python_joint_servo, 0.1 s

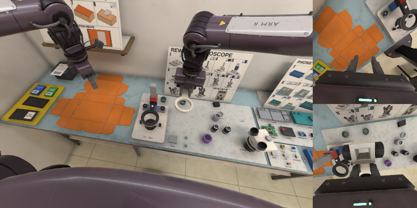R joints 112 15 -115 87 -72 22 -17, 517 -54 223, 0 -1 -100, -4 -100 1, 28. L joints 132 58 -131 101 -82 20 -99, 474 351 264, 0 -1 -100, -71 -70 0, 40. Torso joints 733. Base. Camera 128 14 672, 56 9 -82, 16 -99 0
right.servo_j([1.960, 0.256, -2.012, 1.515, -1.257, 0.388, -0.299])
right.gripper.move(0.028)
left.servo_j([2.300, 1.011, -2.293, 1.757, -1.423, 0.343, -1.725])
left.gripper.move(0.040)
torso.move(0.733)
base.move(0.000, 0.000, 0.000)

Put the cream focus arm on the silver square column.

right.servo_j([2.026, 0.119, -2.006, 1.470, -1.235, 0.477, -0.214])
right.gripper.move(0.016)
left.servo_j([2.301, 1.011, -2.293, 1.758, -1.424, 0.343, -1.724])
